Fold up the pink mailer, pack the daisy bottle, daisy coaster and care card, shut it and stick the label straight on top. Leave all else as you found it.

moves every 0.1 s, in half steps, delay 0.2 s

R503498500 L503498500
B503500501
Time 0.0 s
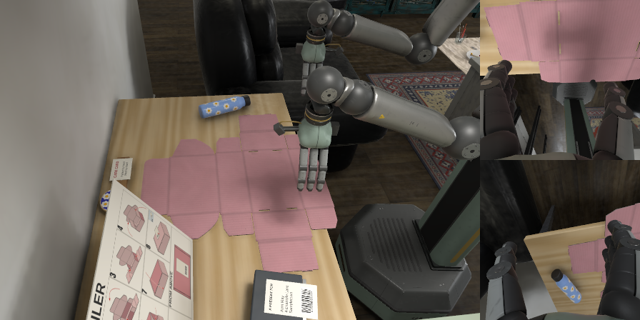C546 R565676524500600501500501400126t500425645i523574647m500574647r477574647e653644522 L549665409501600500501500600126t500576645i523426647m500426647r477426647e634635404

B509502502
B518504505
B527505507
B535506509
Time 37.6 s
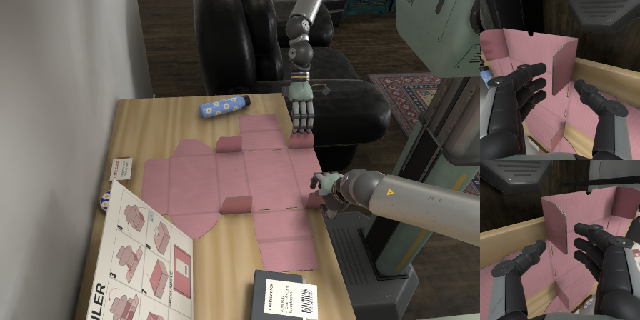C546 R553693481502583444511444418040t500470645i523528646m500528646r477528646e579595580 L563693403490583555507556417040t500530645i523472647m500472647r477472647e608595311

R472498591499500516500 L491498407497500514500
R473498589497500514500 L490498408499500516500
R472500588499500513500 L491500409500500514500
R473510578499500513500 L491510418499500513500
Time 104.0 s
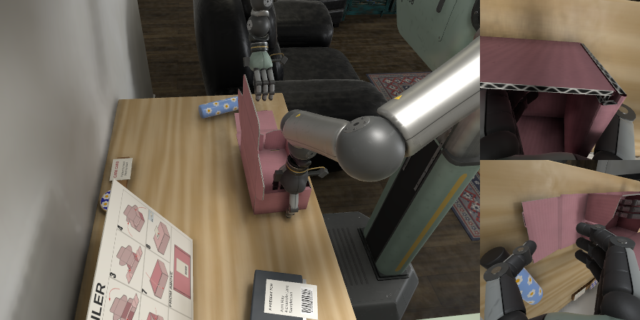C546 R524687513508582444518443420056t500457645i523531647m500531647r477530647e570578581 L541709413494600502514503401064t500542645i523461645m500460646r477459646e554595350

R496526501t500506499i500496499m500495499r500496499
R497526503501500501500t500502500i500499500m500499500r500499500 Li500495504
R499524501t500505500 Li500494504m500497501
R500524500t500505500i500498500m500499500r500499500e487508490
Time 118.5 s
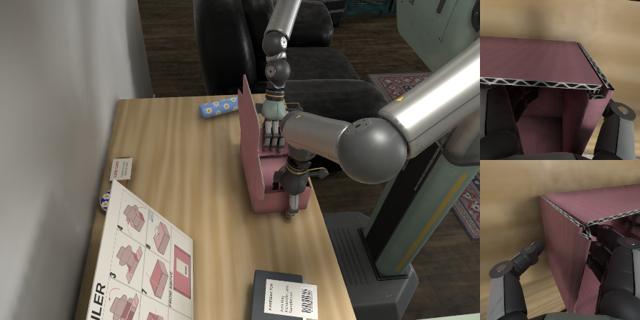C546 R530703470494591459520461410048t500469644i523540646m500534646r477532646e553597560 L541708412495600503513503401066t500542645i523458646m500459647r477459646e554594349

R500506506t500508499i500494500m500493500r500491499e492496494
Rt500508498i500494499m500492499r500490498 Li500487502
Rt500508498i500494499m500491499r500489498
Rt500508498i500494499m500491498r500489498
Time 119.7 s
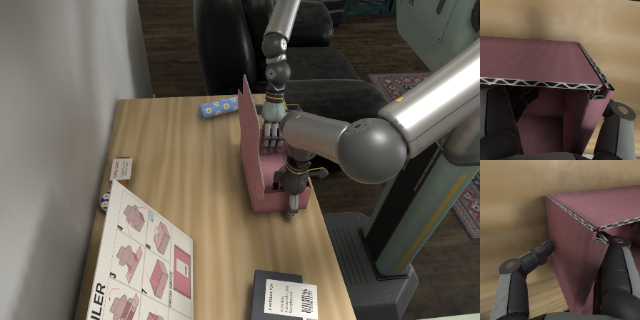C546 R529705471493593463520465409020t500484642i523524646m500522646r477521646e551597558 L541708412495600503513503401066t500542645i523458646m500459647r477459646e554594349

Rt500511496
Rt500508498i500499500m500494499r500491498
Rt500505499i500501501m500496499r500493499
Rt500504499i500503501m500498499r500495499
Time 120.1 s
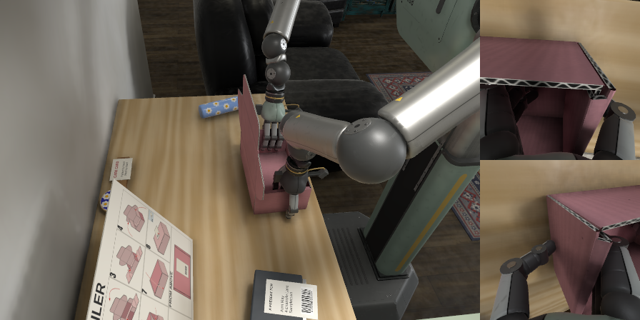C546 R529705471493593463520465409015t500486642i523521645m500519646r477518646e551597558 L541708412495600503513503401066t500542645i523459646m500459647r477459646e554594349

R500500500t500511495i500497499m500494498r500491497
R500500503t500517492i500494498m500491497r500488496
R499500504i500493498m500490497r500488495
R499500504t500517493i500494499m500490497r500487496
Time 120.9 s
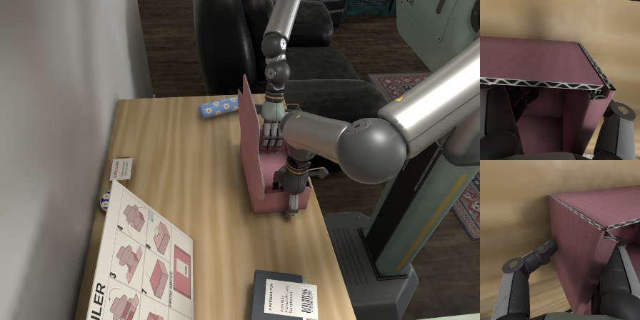C546 R529705472493593463520465409010t500488642i523518645m500517646r477516647e551596559 L541708412495600503513503401066t500542645i523459646m500459647r477459646e554594349

Rt500508497i500499500m500495499r500491497
R500502503t500512495i500497499m500493498r500489496
R500508503
R500514503t500513494i500496499m500492497 Li500488503
R501518501t500512495
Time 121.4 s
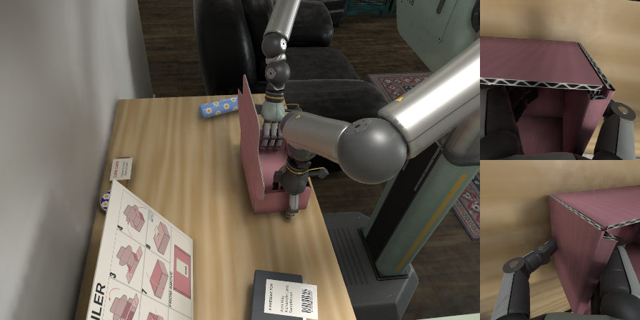C546 R529705472493593463520465409010t500489643i523518645m500516646r477515647e551596559 L541708412494600503513503401066t500542645i523458646m500459647r477459646e554594349

R501522501
R501528501
R501532501 Li500488502
R501536501
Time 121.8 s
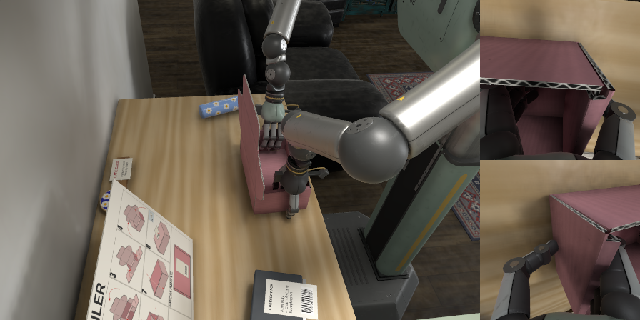C546 R529705472492593464520466408006t500490642i523517645m500513645r477512645e551597558 L541708412494600503514503401066t500542645i523459647m500459647r477459646e554594349

R501536501
Rm500494499r500492498
Ri500495499r500491497
Rm500493498
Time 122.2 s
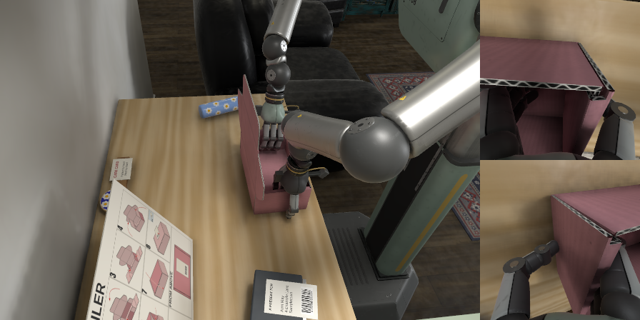C546 R529706472492593465519467408004t500491640i523518645m500513645r477512645e551597558 L541708412494600503514503401066t500542645i523459647m500459647r477459646e554594349

Ri500496499
R503520500t500505499i500498500m500497499r500496499 L504516499t500504500i500484501m500497500r500496500
R501500499496500499500t500499500i500501500m500501500r500500501 L504504499t500508500i500479500m500493500r500492500
R501486496500500500500r500501500 L503472500t500511500i500474499m500490500r500489500
R501478496503500500500i500502500m500501500 L503430503t500512500i500473496m500488500r500488500e482460504
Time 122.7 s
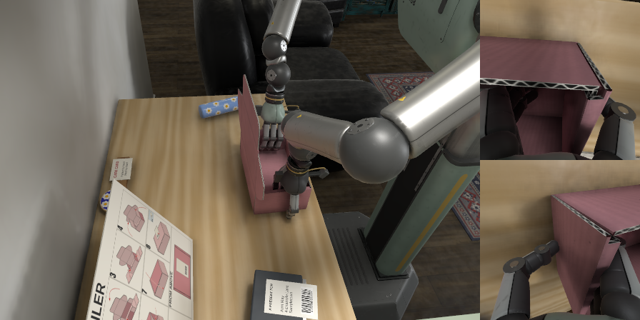C546 R529706472492594466519468407005t500491641i523517644m500513645r477513646e551597558 L541708411494600502514503401068t500544645i523457647m500458647r477458647e554594349

R504454496508500497500t500500499m500501500r500501499 L504396501t500512500i500492498m500488500r500488500e480438494
R506426497520502494500t500499499i500502500m500502500r500501499 L507390499t500513500i500501500m500488500r500489500e484436490
R503406497518502496500t500494500i500506500m500506500r500506499e459448476 L516398484497504500500i500506502e496440479
R500396497510500499500t500485503i500512502m500511501r500513500 L525408463499510499500i500505501e510440462
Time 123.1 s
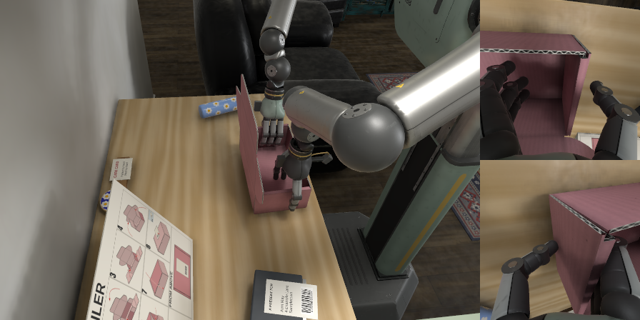C546 R528699472493596472518473405009t500488641i523519645m500515645r477515646e549595557 L541692412493600499514500401094t500556645i523432645m500444647r477444647e552587348

R493408524t500482504i500514502m500513501r500516500 L532420445497526497500t500503500
R483434559t500481503i500515502m500514501r500515501 L537434432496546496500
R475458585501496499500t500483502i500513501m500513501r500512501 L535452419497556494500e551434426
R468478595507492499500t500485501i500513500m500513500r500511500 L535470408497558494500e566442422
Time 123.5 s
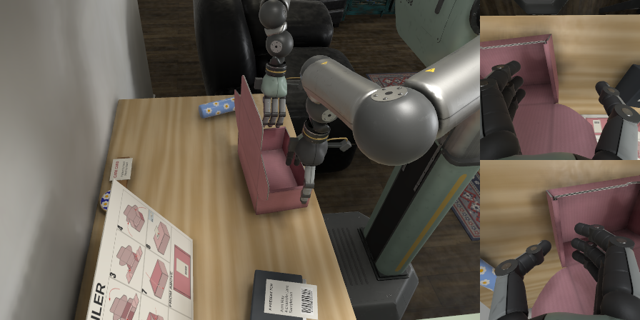C546 R527678475494597478517480404033t500475644i523531646m500526646r477528646e544583557 L546672403494600499499499400108t500564645i523438647m500438647r477439647e554573339

R458494596511488500500t500486501i500512500m500513500r500511500 L531484401497560494500
R451508589513486499500t500486500i500512500m500512500r500512500 L528496398500560494500
R444520585513486499500t500487500i500512500m500512500r500512500 L525500395500560494500
R436532578514486500500i500507500 L525502395499560496500
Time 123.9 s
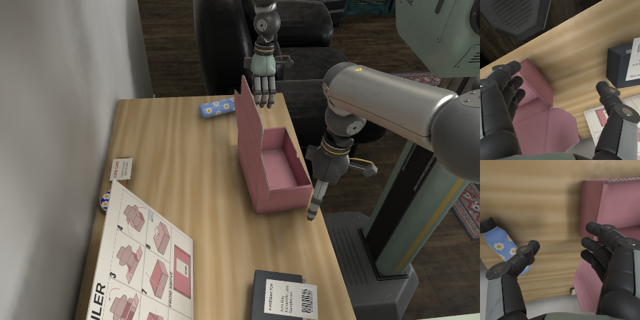C546 R519674496496598483524484404065t500459645i523546647m500541647r477541647e551576568 L554666383497600499455498410108t500564645i523438647m500438647r477439647e569562322

R434542569514484500500e475502475 L520500426500544497500
R431548564513484499500i500499500 L511500469499520499500
R428550561513486499500
R431554561513486499500i500497500
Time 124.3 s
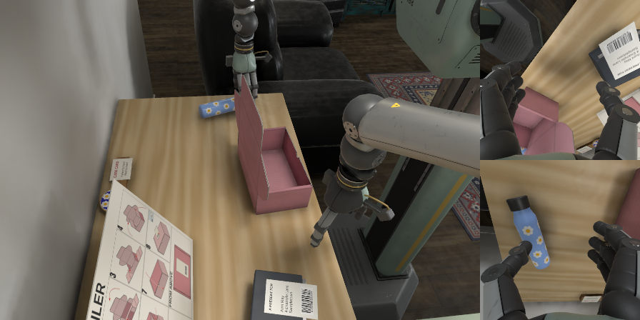C546 R507680511498600491533493406084t500449645i523554647m500550647r477550647e550575567 L558666365500600501427501431108t500564645i523438647m500438647r477439647e592562308

R449538545508488500500
R482514518
R500500503
hold
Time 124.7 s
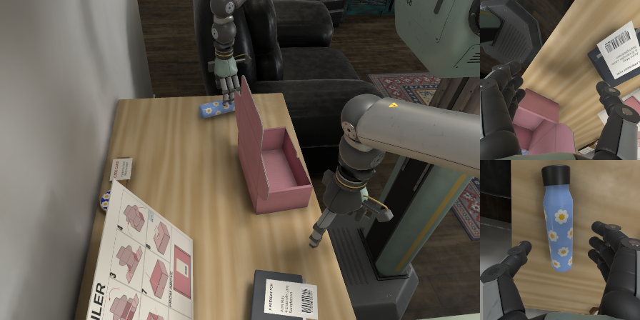C546 R491691523501600499543499410085t500448645i523552647m500551647r477551647e544579558 L558666364500600500426500433108t500564645i523438647m500438647r477439647e592562308

hold
hold
L499500501
L497500500
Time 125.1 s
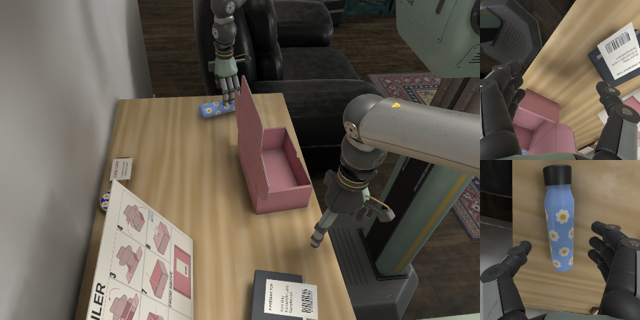C546 R492691523500600500543500410085t500448645i523552647m500551647r477551647e543579558 L559666364500600500426500433108t500564645i523438647m500438647r477439647e592562308

hold
hold
L501498501
hold
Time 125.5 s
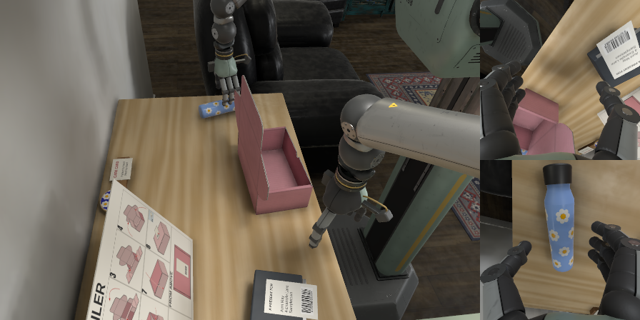C546 R492691523500600500543500410085t500448645i523552647m500551647r477551647e543579558 L558666364500600500426500433108t500564645i523438647m500438647r477439647e591562308

R503504500t500501500m500498500r500498500
R501536499500504500500t500504500i500496500m500495500r500495500
R501564499t500508500i500493500m500492500r500491500
R503564497500504500500t500511500i500490500m500489500r500489500
R503544500501502501500i500489500m500488500r500488500
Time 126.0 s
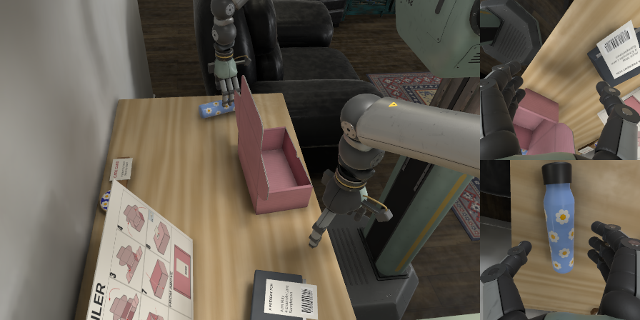C546 R492694523500600500542500409083t500449645i523551647m500549647r477549647e543581557 L558666364500600500426500433108t500564645i523438647m500438647r477439647e591562309

R503522500t500507500i500489500m500488500r500488500 L503500500
R503506500t500505500i500489500m500488500r500488500
Rt500506500i500488500m500490500r500490500
Rt500509500i500494500m500495500r500495500
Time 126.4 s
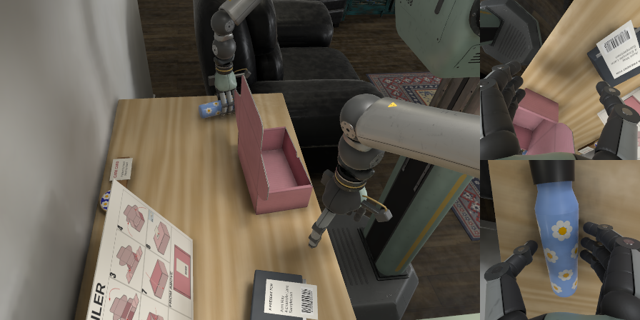C546 R492705523500600500541500409063t500457645i523541647m500538647r477538647e542587553 L557666364500600500426500433108t500564645i523438647m500438647r477439647e591562309

Rt500511500i500494500m500496500r500502500
Rt500502499i500498499m500499499r500499499
Rt500509497i500494498m500493498r500492498
Rt500517495i500489497m500487497r500488498
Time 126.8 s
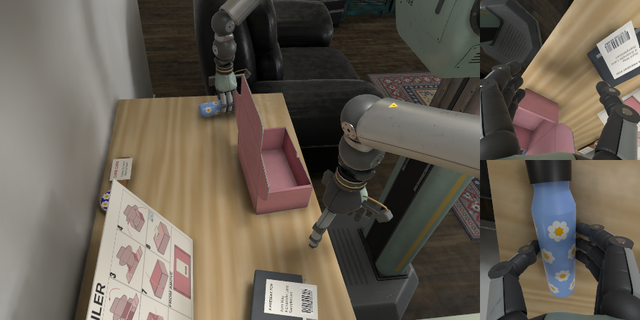C546 R492705523500600500541500409046t500465645i523530647m500529647r477529647e542587553 L558666364500600500426500433108t500564645i523438647m500438647r477439647e591562309

Rt500524493i500487497m500485497r500487498
hold
Rt500525493i500487497m500485496r500487497
hold
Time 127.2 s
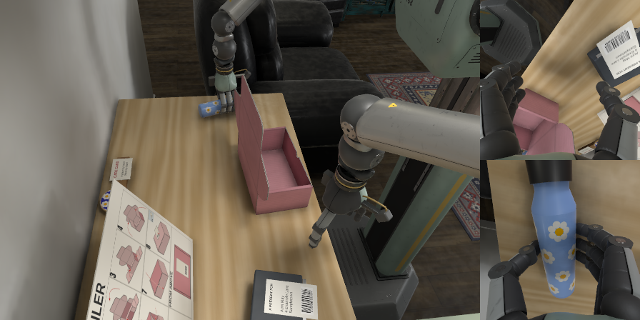C546 R492705523500600500541500409044t500466645i523528646m500527646r477527646e542587553 L558666364500600500426500433108t500564645i523438647m500438647r477439647e591562309

hold
R501494501
R501478501
R504456501e496472510
R516430501t500524493i500488497
R533412501500496500500
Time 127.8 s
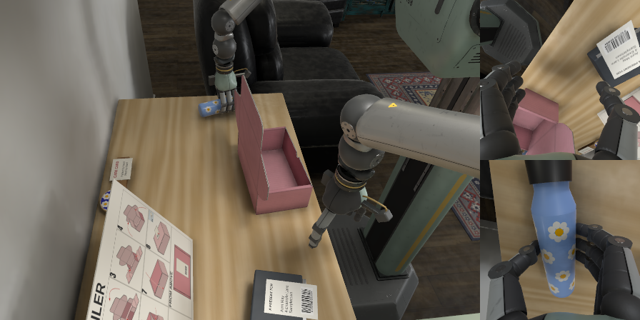C546 R492703523500600500541500409043t500466645i523527646m500527646r477527646e542586554 L558666364500600500426500433108t500564645i523438647m500438647r477439647e591562309

R551414494497482503500
R566426484497464506500
R578440473497452508500
R579450460496446510500
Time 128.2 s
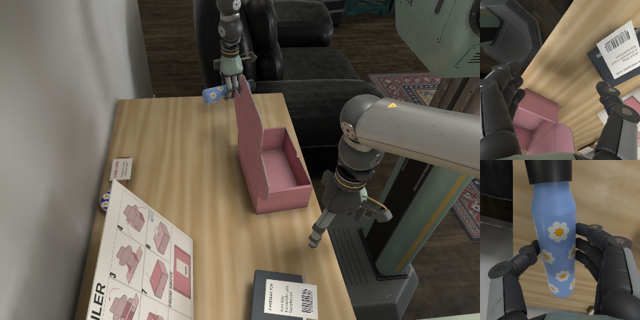C546 R498687523499600500546500411044t500466645i523527646m500527646r477527646e547576564 L558666364500600500426500433108t500564645i523438647m500438647r477439647e591562309

R572462445496444510500
R562472426499444510500
R548484415500444511500e475498477
R534490407500444511500e459500462
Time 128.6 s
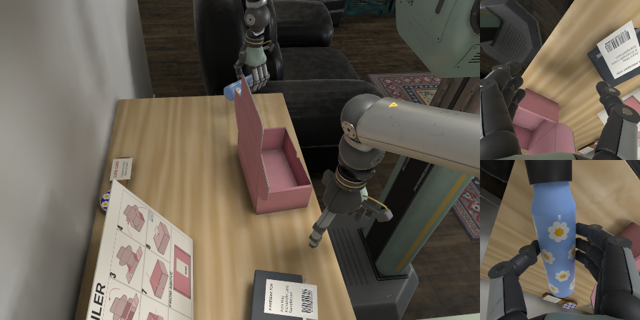C546 R513677516493600496573503432043t500466645i523527646m500527646r477527646e555571573 L558666364500600500426500433108t500564645i523438647m500438647r477439647e591562309

R523494401501446513500
R518498400501446513500
R518500402503446514500
R518500402503448514500
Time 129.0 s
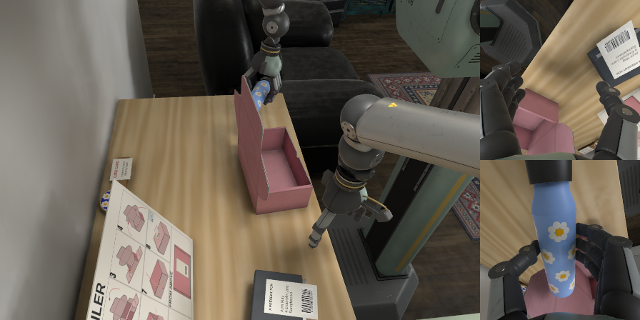C546 R522674494485599492596512473043t500466645i523527646m500527646r477527646e548572565 L558666364500600500426500433108t500564645i523438647m500438647r477439647e591562309

R518500402503458511500e448510417
R517498401501468510500e452510404
R515498402500484506500e457510401
R517500404
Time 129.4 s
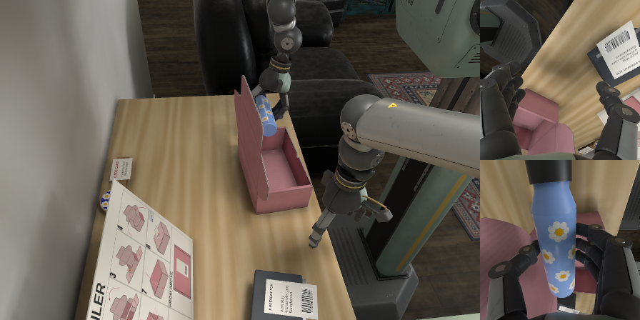C546 R525674472480597488597522511043t500466645i523527646m500527646r477527646e536575548 L558666364500600500426500433108t500564645i523438647m500438647r477439647e591562309

R517500401
R517498409
R511496446
R506498483
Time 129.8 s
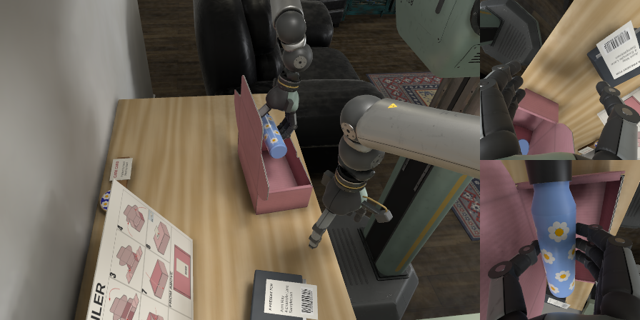C546 R528675450479597486595524518043t500466645i523527646m500527646r477527646e528578526 L558667364500600500426500433108t500564645i523438647m500438647r477439647e591562309

hold
hold
hold
hold
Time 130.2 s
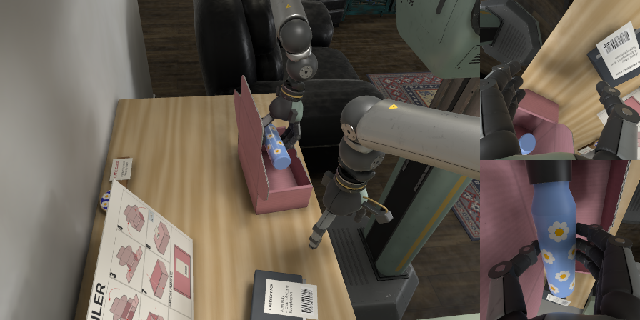C546 R530675442478597487595524518043t500466645i523527646m500527646r477527646e527579518 L558667364500600500426500433108t500564645i523438647m500438647r477439647e591562309

R503496500501500501500
R503496503
hold
hold
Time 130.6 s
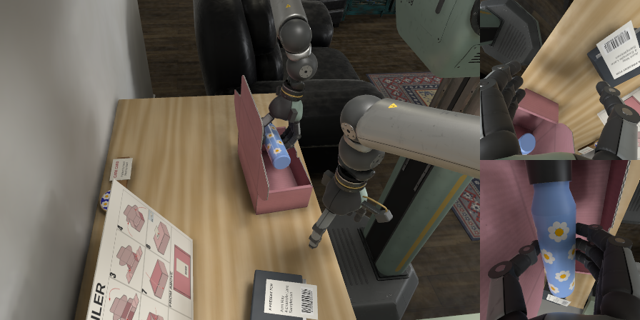C546 R530675442478597487595524518043t500466645i523527646m500527646r477527646e527579518 L558667364500600500426500433108t500564645i523438647m500438647r477439647e591562309

hold
hold
R497534494504500507500
R493570487510500513500
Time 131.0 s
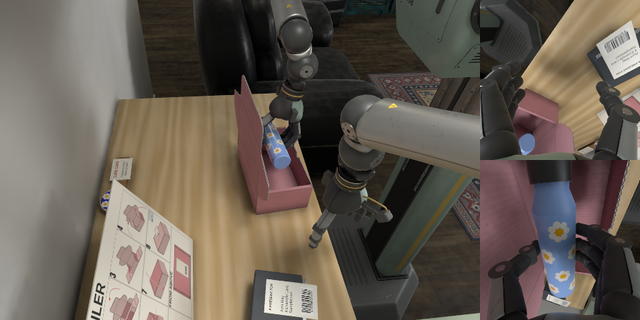C546 R530675443478597487595524518043t500466645i523527646m500527646r477527646e527579518 L558666364500600500426500433108t500564645i523438647m500438647r477439647e591562309

R493580487510500513500
R494578492506502508500
R499572499e513538479
R500562503500500503500
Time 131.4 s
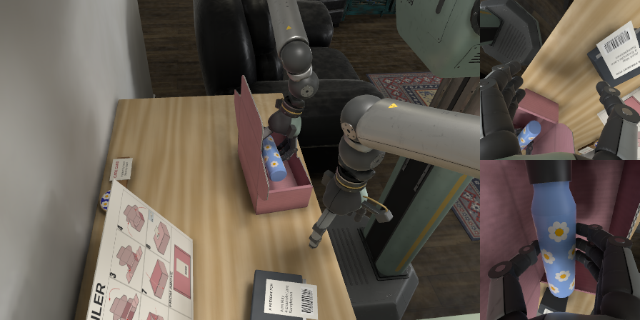C546 R528687440472596492594529520043t500466645i523527646m500527646r477527646e528587509 L558667364500600500426500433108t500564645i523438647m500438647r477439647e591562309

R500546503
R501532501
R503516500
hold
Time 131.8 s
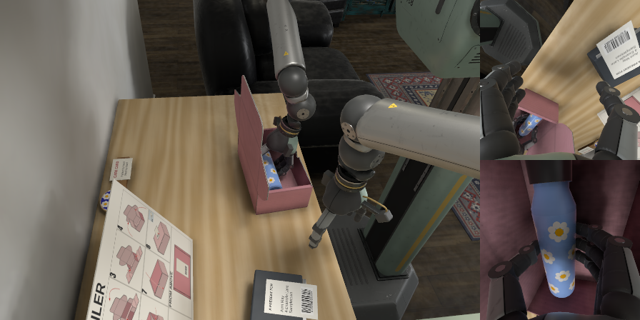C546 R527700440470595494593531520043t500466645i523527646m500527646r477527646e531594506 L558666364500600500426500433108t500564645i523438647m500438647r477439647e591562309

hold
hold
hold
hold
Rt500512498i500494499m500492498r500493498
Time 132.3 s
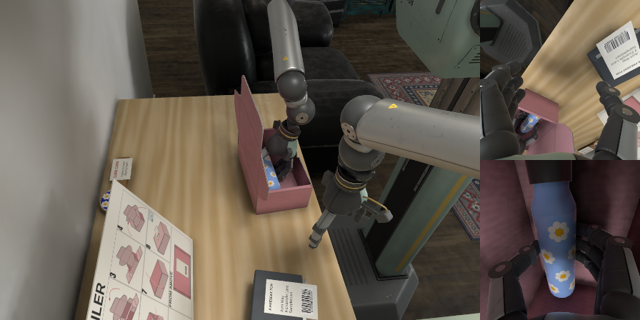C546 R527704440469595494593531520043t500466645i523527646m500527646r477527646e531596506 L558667364500600500426500433108t500564645i523438647m500438647r477439647e591562309

R501498501t500499500i500499500m500499500r500499500
Ri500501500m500501500r500501500
R503498503
Rt500500499i500501500m500501500r500501500
Ri500501500m500501500r500501500
Rt500496500i500505500m500505500r500506500
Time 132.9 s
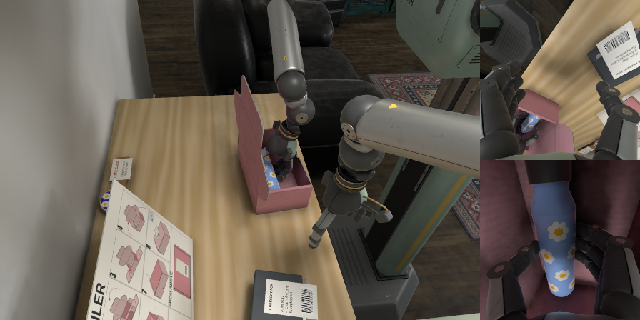C546 R527704440469595494593531520047t500463645i523529647m500529647r477529647e531596506 L558667364500600500426500433108t500564645i523438647m500438647r477439647e591562309

Rt500494501i500508500m500509500r500508500
Rt500495501m500507500
Rt500499500
R501488501t500501500
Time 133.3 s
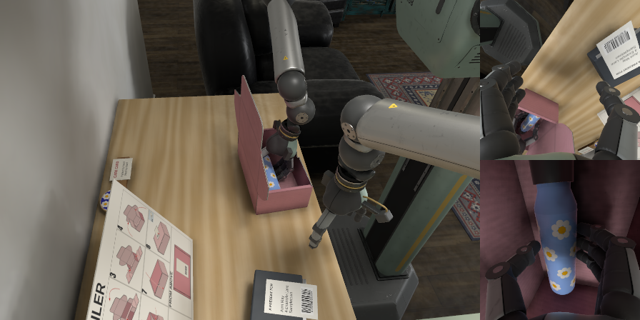C546 R527704440469595494593531520054t500461645i523533647m500533647r477533647e531596506 L558667364500600500426500433108t500564645i523438647m500438647r477439647e591562309

R503468503500500506500t500503500
R503464503499500507500t500502500
R501480501
hold
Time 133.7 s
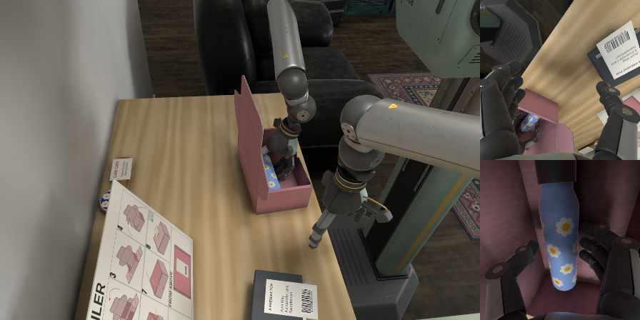C546 R527702440469595494593532519059t500459645i523537647m500537647r477537647e531594506 L558667364500600500426500433108t500564645i523438647m500438647r477439647e591562309

hold
R497498500499500507500t500502500i500498500m500498500r500498500
R490498499497500511500t500505500i500495500m500495500r500495500
R490498499497500514500t500509500i500491500m500491500r500491500
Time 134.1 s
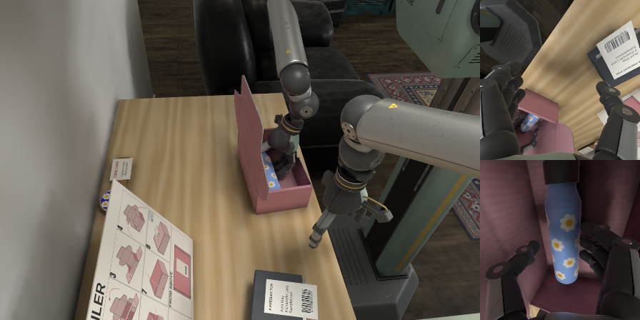C546 R527698440467594493592534519058t500461645i523537647m500537647r477537647e530593507 L558667364500600500426500433108t500564645i523438647m500438647r477439647e591562309

R489498500497500514500t500511500i500501500m500501500r500489500
R492500500497500511500t500512500i500503500m500503500r500489500
R489502500497500508500t500504499i500498499m500498499r500499499
R489502500t500503498i500492499m500492499r500500499
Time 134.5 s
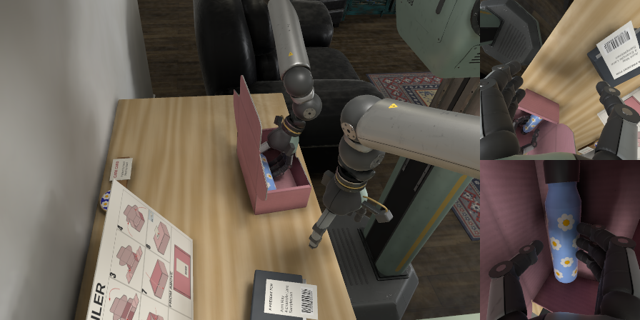C546 R524698439458590491588543519046t500467645i523532647m500531647r477529647e531594506 L558666364500600500426500433108t500564645i523438647m500438647r477439647e591562309

R489500500t500503498i500490499m500490499r500499499
R503488503501500499500t500504499
R520470506501500493500t500501502i500500501m500500501r500498501
R535440507501500487500t500502502i500499501m500499501r500497501e490472504
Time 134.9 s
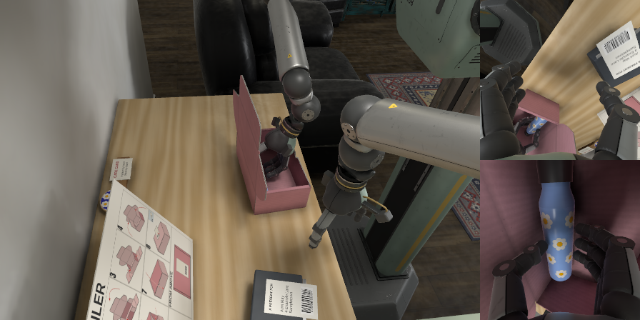C546 R521698439454588490587547518036t500474644i523528646m500528646r477526646e531594506 L558667364500600500426500433108t500564645i523438647m500438647r477439647e591562309

R541422510503500486500t500499501r500501501
R525444508504500490500t500509497i500494499m500494499r500495499
Rt500501500i500499500m500499500r500499500
Rt500501500i500499500m500499500
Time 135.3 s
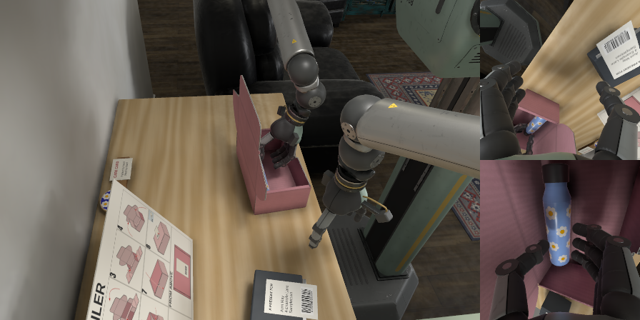C546 R528687440462592491590539519032t500475645i523526647m500526647r477523647e529589507 L558666364500600500426500433108t500564645i523438647m500438647r477439647e591562309

R501498501t500497501i500499500m500499500
R504490501t500496501i500501500m500501500r500502500
R507454501t500493500i500504500m500505500r500506500e487462493
R510424510t500490500i500508500m500508500r500509500e479412479
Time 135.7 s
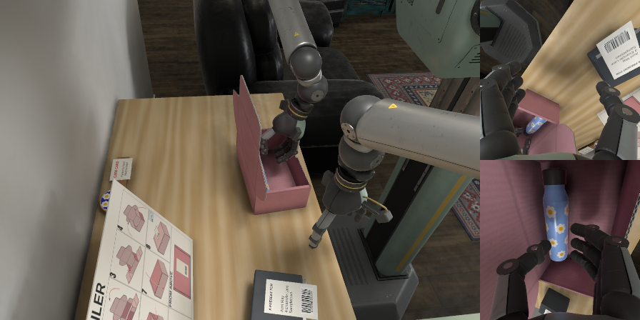C546 R529685440463593493591537519028t500478644i523524646m500523647r477522647e528588507 L558667364500600500426500433108t500564645i523438647m500438647r477439647e591562309

R511442548t500488500i500511500m500511500r500511500e480410514
R509478588499504499500t500488500i500512500m500512500r500512500e496454572
R502494606493520493500t500487500i500512500m500512500r500512500e507484615
R493496609489538489500t500487500i500512500m500512500r500512500e520498630
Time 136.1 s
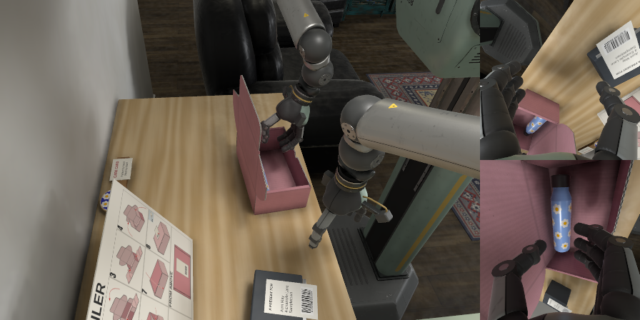C546 R530674444463593493590538520043t500469645i523530647m500530647r477530647e525574506 L558667364500600500426500433108t500564645i523438647m500438647r477439647e591562309

R486496607484554484500t500487500i500512500m500512500r500512500e537504639
R485496603482566482500t500487500i500512500m500512500r500512500
R483496602483572480500t500487500i500512500m500512500r500512500
R482496600484574482500t500489500i500510500m500509500r500510500
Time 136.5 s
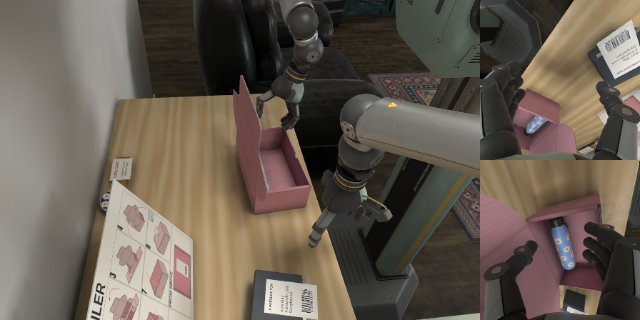C546 R529673465467594493594533498067t500457645i523542647m500542647r477542647e529572534 L558666364500600500426500433108t500564645i523438647m500438647r477439647e591562309

R479498600487574482500t500493500i500506500m500506500
R480500602490576482500
R479504603492576483500e555486564
R477512599493574484500
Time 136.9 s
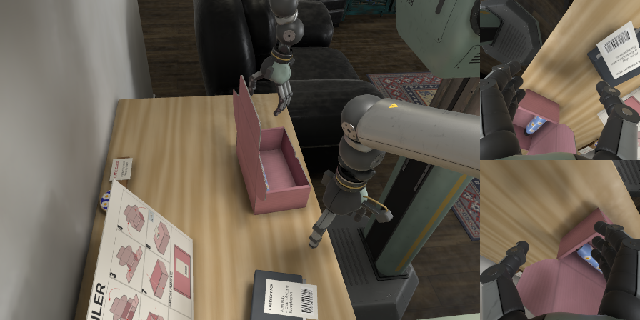C546 R525672487478597496582516445093t500444645i523555647m500555647r477555647e543571559 L558666364500600500426500433108t500564645i523438647m500438647r477439647e591562309

R475522596496576484500
R477530588499572484500
R487520552499544490500
R497506517
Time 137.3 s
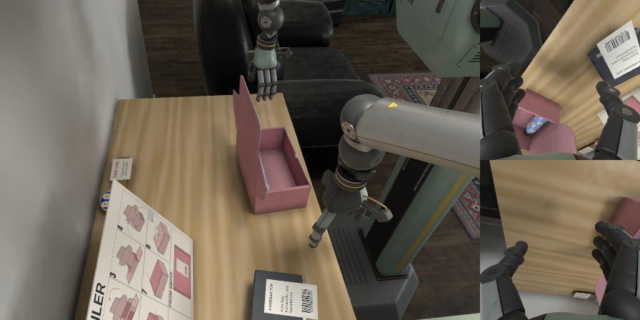C546 R520675512491600499531501405097t500442645i523557647m500557647r477557647e554569572 L558666364500600500426500433108t500564645i523438647m500438647r477439647e591562309

hold
hold
hold
hold
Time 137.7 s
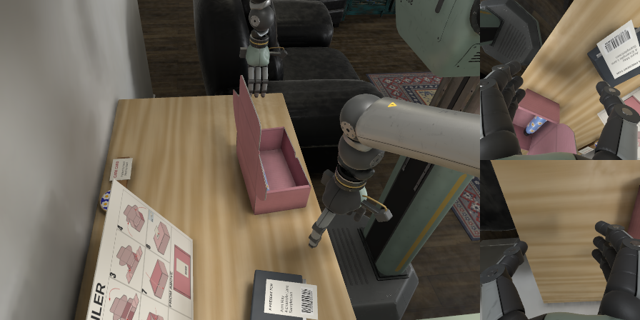C546 R518678519496600499512500401097t500442645i523557647m500557647r477557647e556570573 L558666364500600500426500433108t500564645i523438647m500438647r477439647e591562309

R501500499
hold
hold
hold
